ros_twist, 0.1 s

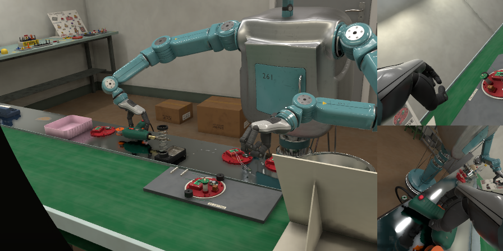R 358 -547 24, 0 0 -100, -31 95 1, 40, tips 15 19 125, 21 74 125, 4 75 125. L 564 122 150, 55 -16 -82, -78 23 -58, 0, tips 18 -35 106, 19 -58 108, 6 -43 74. Base. Camera 1399 627 624, -71 -61 -36, -63 77 -6

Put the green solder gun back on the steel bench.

right_twist: {linear: {x: 0.001, y: -0.007, z: -0.040}, angular: {x: 0.00, y: 0.00, z: 0.00}}
right_gripper: {position: 0.025}
right_thumb: {thumb_x: 0.000, thumb_y: 0.000, thumb_z: 0.000}
right_index: {index_x: 0.000, index_y: 0.000, index_z: 0.000}
right_middle: {middle_x: 0.000, middle_y: 0.000, middle_z: 0.000}
left_twist: {linear: {x: 0.000, y: 0.000, z: 0.000}, angular: {x: 0.00, y: 0.00, z: 0.00}}
left_gripper: {position: 0.000}
left_thumb: {thumb_x: 0.000, thumb_y: 0.000, thumb_z: 0.000}
left_index: {index_x: 0.000, index_y: 0.000, index_z: 0.000}
left_middle: {middle_x: 0.000, middle_y: 0.000, middle_z: 0.000}
cmd_vel: {linear: {x: 0.000, y: 0.000}, angular: {z: 0.00}}
